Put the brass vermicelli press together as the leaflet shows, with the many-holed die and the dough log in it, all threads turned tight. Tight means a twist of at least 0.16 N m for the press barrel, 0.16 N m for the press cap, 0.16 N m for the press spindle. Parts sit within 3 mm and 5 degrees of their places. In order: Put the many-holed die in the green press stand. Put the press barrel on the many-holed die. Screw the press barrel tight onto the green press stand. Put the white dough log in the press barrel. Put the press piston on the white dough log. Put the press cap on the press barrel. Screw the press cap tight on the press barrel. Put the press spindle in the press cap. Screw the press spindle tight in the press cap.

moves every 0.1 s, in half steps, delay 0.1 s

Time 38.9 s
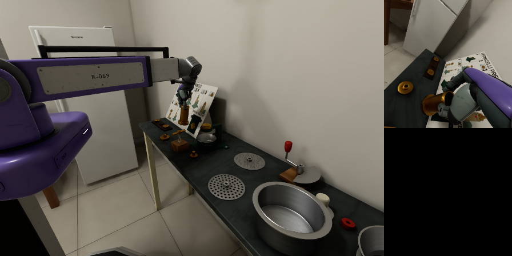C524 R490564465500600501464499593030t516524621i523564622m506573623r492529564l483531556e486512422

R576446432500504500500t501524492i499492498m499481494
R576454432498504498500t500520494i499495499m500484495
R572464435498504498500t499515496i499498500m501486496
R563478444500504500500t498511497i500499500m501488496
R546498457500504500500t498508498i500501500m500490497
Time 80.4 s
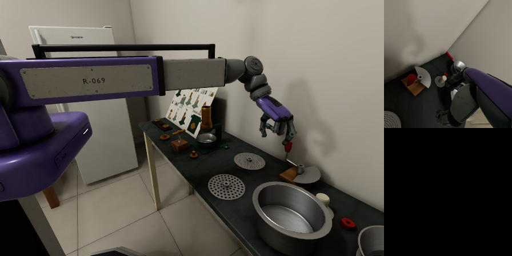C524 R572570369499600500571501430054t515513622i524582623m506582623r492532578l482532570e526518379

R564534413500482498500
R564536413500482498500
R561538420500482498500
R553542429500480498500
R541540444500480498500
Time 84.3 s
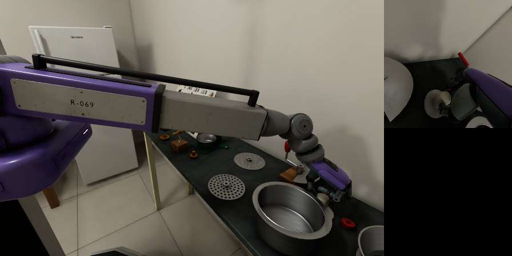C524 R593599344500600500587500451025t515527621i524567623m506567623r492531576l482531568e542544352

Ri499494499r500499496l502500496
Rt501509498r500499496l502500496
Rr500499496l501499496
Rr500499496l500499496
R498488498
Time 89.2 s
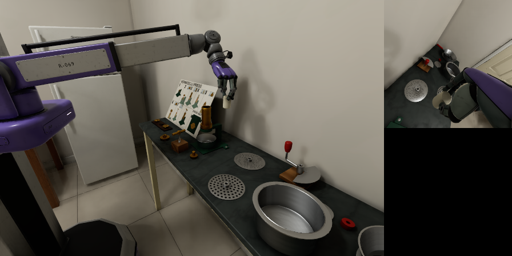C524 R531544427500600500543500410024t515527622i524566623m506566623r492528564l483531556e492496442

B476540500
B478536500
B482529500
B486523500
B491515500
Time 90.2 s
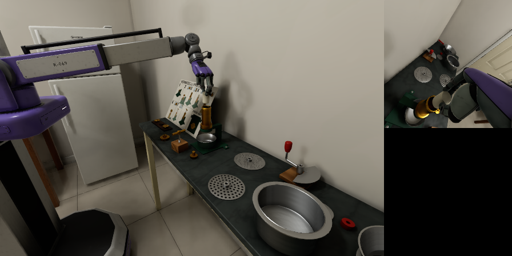C524 R515544444500600500543500410024t515527622i524566623m506566623r492528564l483531556e476496459

R498514496500500498500
R497520494
R497522494
R500526496
R500528498
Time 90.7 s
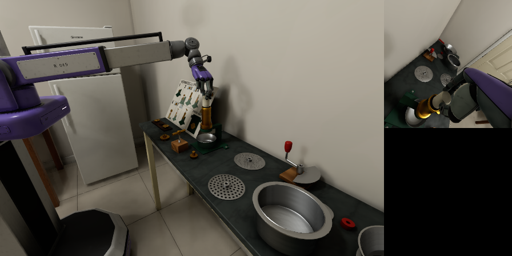C524 R515549443501600500543500410024t515527622i524566623m506566623r492528564l483531556e475501458

R498526498
R498524498
R498522498
R498518498
R498508498
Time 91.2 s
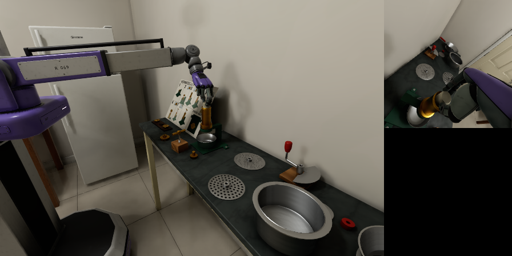C524 R515557443501600500543500410024t515527622i524566623m506566623r492528564l483531556e475507459

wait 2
R498498496
hold
R498498498t501505499i500497499m500497499r500500499
Rt501500500i500499500m500499500r500500499l500500499
Rt500499500i500501500m500501500r500500499l500500499
Rr499500500l500500501
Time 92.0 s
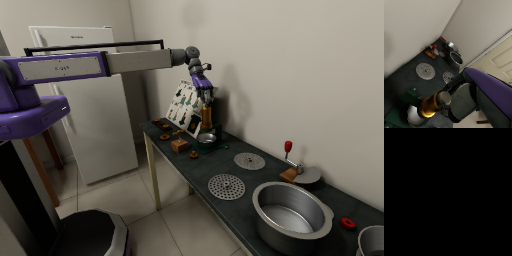C524 R515557443501600500543500410026t515525622i524566623m506567623r492528564l483531556e475507458

Rt499500500i500501500m500502500r500500501l500500501
Rt500499500i500501500
Rt500495500i500505500m500505500
Rt500493500i500509500m500507500r500500504l500500506
Rt500495500r500502509l500500509
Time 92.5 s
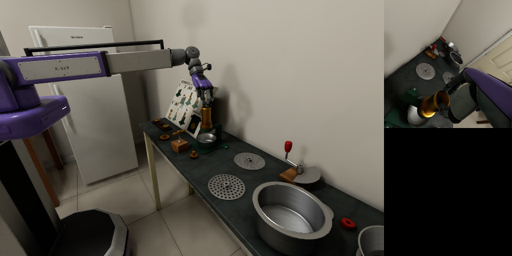C524 R515557443501600500543500410033t515523622i524570623m506571623r492528565l482531557e475507458

Rt500498500i500504500l500501510
Rr500501505l500501505
Rr500501503
Rt500497501i499504500m500497499l501500501
Rt500488501i497513499m499487495r499501502l501500502
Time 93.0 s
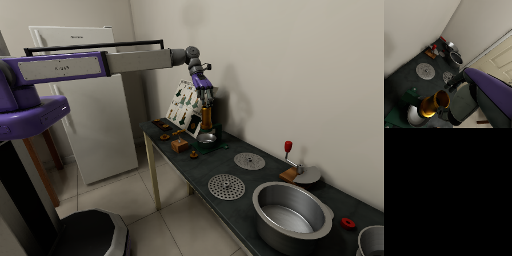C524 R515557443501600500543500410043t515518623i524578623m506574622r492530575l482532566e475507458

Rt500479501i494522497m499473482r499501502l500500503
Rt501479500i494523496m500466468
Rt500481499i494516496m500474470r500500502l500501502
Ri498508498m500488483r500500501l500501502
Rt500494499i498502499m501496492l500501502
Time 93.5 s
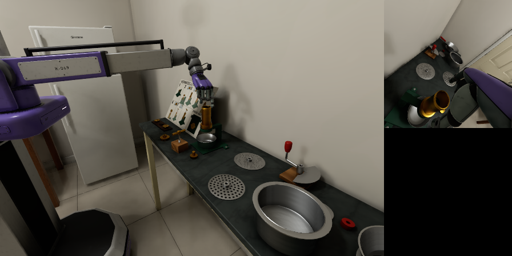C524 R515557443501600500543500410063t515492623i516603619m506538590r491531578l482532569e475507458

Ri499501500
R498496498502498498500t500501499i499499500
R496484496503496494500t500505500i499496502
R493472491505492489500t500509500i500493502
R484478477510488483500t500510500i500491503
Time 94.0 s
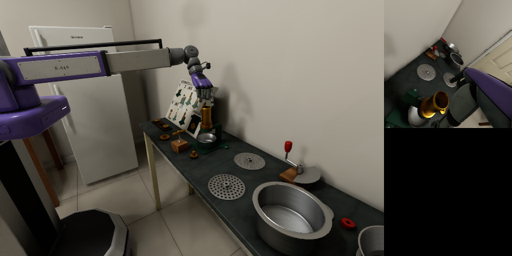C524 R515554443505600502546500411058t515495622i515600620m506537587r491531579l482532570e472505457

R474496464514484477500t500511500i500491502
R465522451515482472500t500511500i500492502
R458540442517480472500t500511500i500491502
R456556436520480474500t500509500i500492501
R453568432520482474500t500507500i500491501
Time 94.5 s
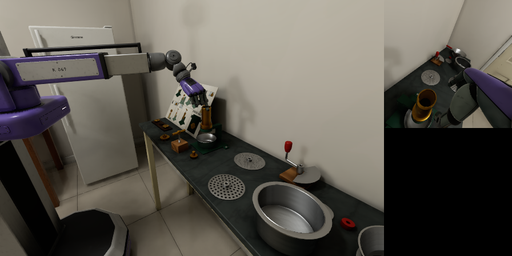C524 R507561431525595519560500420036t515511622i516586623m506537587r491531579l482532570e450514436

R455576432520482476500t500505500i500490500
R458578436522482476500t500504500i500489500
R460584440524482476500t500504500i500490500
R465584445522482478500t500506500i499497500
R471580455522482480500t500507500i499497500
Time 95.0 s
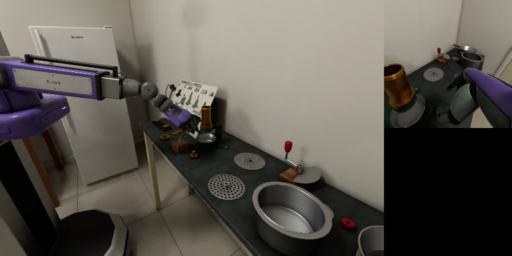C524 R497581416539582541573500431021t515518622i515572623m506537587r491531579l482532570e431537412

R479572466522482482500t500499499i500495499r500500499
R488562479523484484500t500498500i500498500
R495550488521484484500t500501500
R501532494517488486500t500504500
R502514498509494491500t500505500i500501500
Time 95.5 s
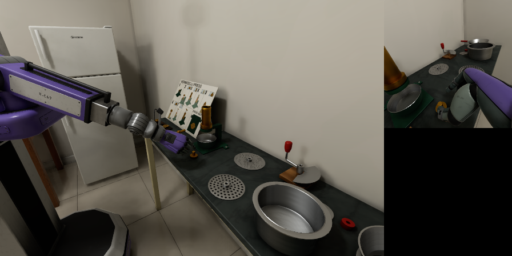C524 R495596412543567561582500442018t515521622i515571623m506537587r491531578l482532570e426555399

hold
hold
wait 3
R498498502
hold
hold
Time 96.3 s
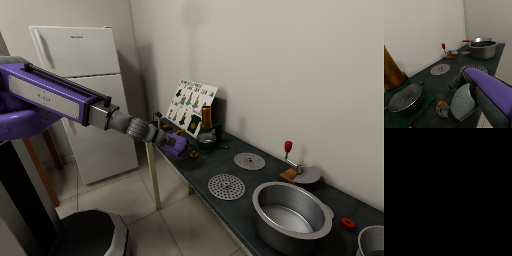C524 R495596413543565562582500443015t515524622i515571623m506537587r491531578l482532570e426556398

R500500500
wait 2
R504510504
R509520507
R511530513
R511534515500500502500t500501500i500498500
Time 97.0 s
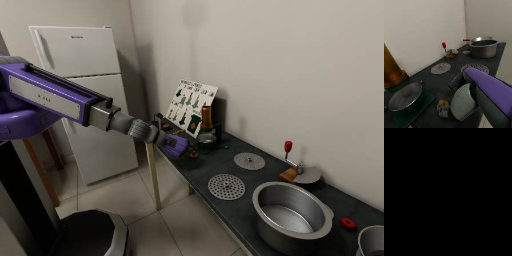C524 R496600414543565562582500443015t515524622i515571623m506537587r491531578l482532570e428559400

R510532515t500505500i500496500
R507526513t500504499i500495500m500500499
R505514508t500501500i500498500m500499500
Rt499500500i500499500m500499500
Rt500505499i501494499m500499499r500500498l501500500
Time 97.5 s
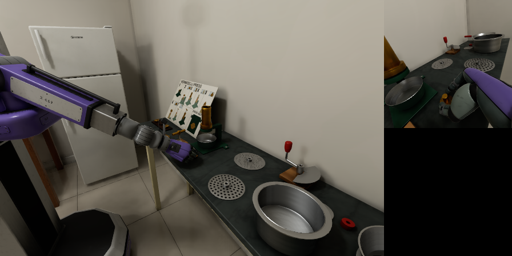C524 R498606417543566562582501443009t515527622i515567623m506536587r491531578l482532570e430564402

Rt500501500i500498500m500501500r500500499l500500501
Rt500503500i500496499m500501500
Rt500503501i500499500l500500501
Ri500499500
Rt500504500i500501500
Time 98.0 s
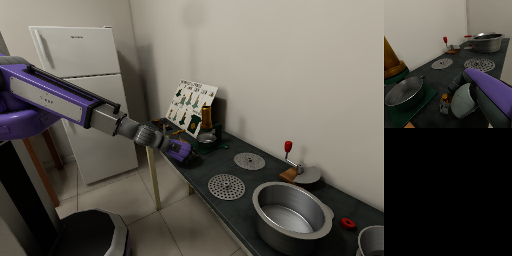C524 R498605417543566562582501443003t515532622i516563622m506537587r491532578l481532570e430564402

Rt500505500i500499500
Rt500505500i501496499
Rt500505500
Rt500499500i500499500
Rt500506497i500496499m500499499l501500500
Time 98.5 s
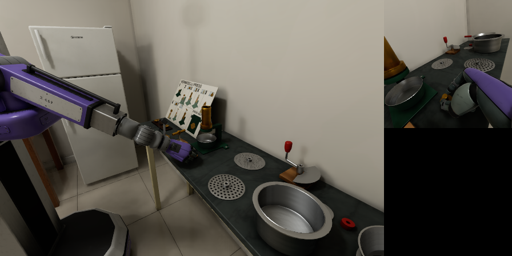C524 R498605417543566562582501443000t515535623i516561622m506537587r491532578l481532570e430564402

Rt501511495i501490498m500498496r500499496l501500497
Rt501516493i502486496l502499496
Rt502514494i502486496m500498496r500499496
Rt502514495i502485496m500498496r500499496l502500496
Rm500498496r500499496l502500496
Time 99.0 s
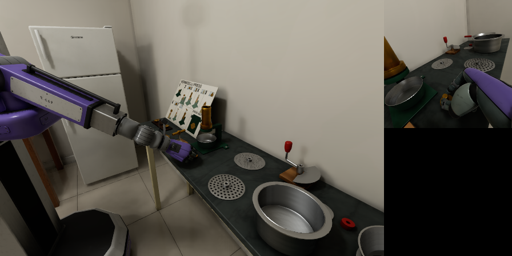C524 R498606417543566562582501443000t515537621i516560622m506534581r491530574l483531565e430564402

Rm500499496r500499496
Rt502515494i502487496m501499496r500499496l501499496
R498496500m501499496r500499496l500499496
R498480500m500499496r500499496
R500458500500504498500m500499496r500499496l500500498
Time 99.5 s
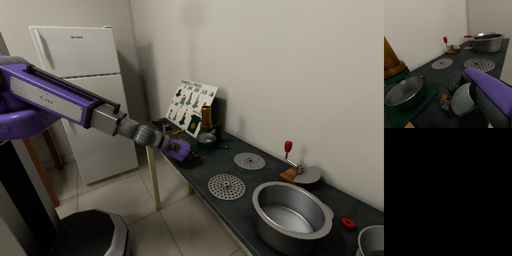C524 R498604417543566562582501443000t515537621i516560622m507532576r492529569l483530559e430563402

R500432502500510498500m500499496r500500496l500501498
R500414504500514500500
R503398512500516500500t503515495m500500497r500500496
R506392518500518500500
R510390523502518500500
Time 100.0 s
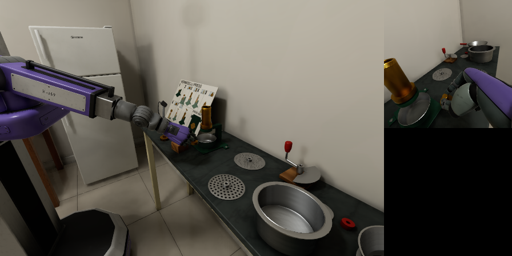C524 R499582419550566556575500433000t515537622i516560622m507532571r492528565l483531557e428544408

R515388527502518500500
R519392532500518498500
R522396538500518498500
R526400544502518498500
R529406549502518498500
